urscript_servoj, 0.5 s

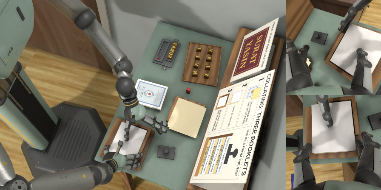R joints 70 44 -120 84 -18 15 138, 498 -156 43, 6 60 -80, 99 -11 -1, 120, tips 0 -70 146, 23 78 145, 0 68 148, -23 80 145. L joints 21 14 -44 83 -31 -38 96, 565 -66 76, 43 -52 -74, -90 -34 -28, 126, tips 0 76 145, 23 -101 130, 0 -74 147, -23 -101 131. Torso joints 907. Base. Camera 738 -511 1413, -15 42 -90, 96 27 -4
servoj([1.2146, 0.7673, -2.1017, 1.4729, -0.3070, 0.2639, 2.4007]) # right
rq_move(13) # right
set_thumb([0.000, -0.070, 0.146]) # right
set_index([0.023, 0.078, 0.145]) # right
set_middle([0.000, 0.068, 0.148]) # right
set_ring([-0.023, 0.080, 0.145]) # right
servoj([0.3604, 0.2443, -0.7760, 1.4546, -0.5384, -0.6694, 1.6697]) # left
rq_move(0) # left
set_thumb([0.000, 0.076, 0.145]) # left
set_index([0.023, -0.101, 0.130]) # left
set_middle([0.000, -0.074, 0.147]) # left
set_ring([-0.023, -0.101, 0.131]) # left
set_torso([0.907])
set_base([0.000, 0.000, 0.0000])

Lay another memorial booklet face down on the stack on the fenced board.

servoj([1.2329, 0.7825, -2.0965, 1.4995, -0.3253, 0.2590, 2.4058]) # right
rq_move(0) # right
set_thumb([0.000, -0.075, 0.145]) # right
set_index([0.023, 0.095, 0.135]) # right
set_middle([0.000, 0.073, 0.147]) # right
set_ring([-0.023, 0.094, 0.136]) # right
set_index([0.023, -0.103, 0.130]) # left
set_ring([-0.023, -0.103, 0.129]) # left
set_base([0.000, 0.000, 0.0001])
